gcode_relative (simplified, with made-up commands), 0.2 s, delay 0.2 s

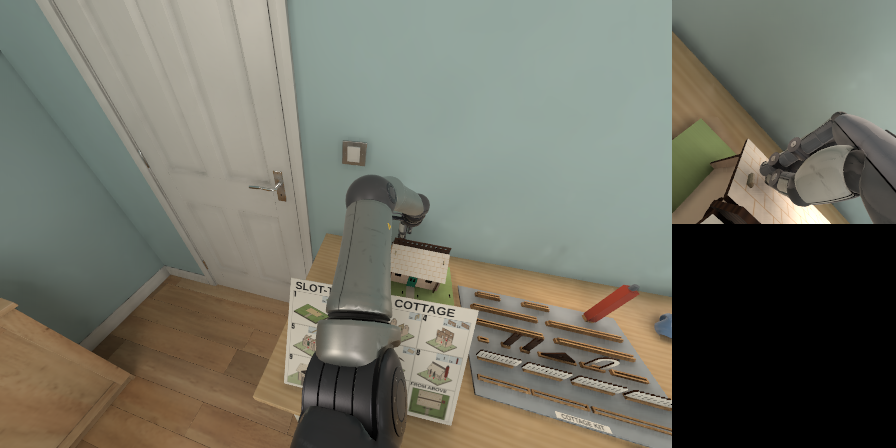R 1 -716 146, 1 20 -98, -2 -98 -20, 0, tips 11 38 103, 20 40 105, 4 43 106, -8 35 50. Base. Head -75 40. Camera 72 -85 713, 20 -74 -64, -96 -27 0

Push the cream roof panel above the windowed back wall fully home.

G91 G1 X-3.0 Y0.2 Z8.0
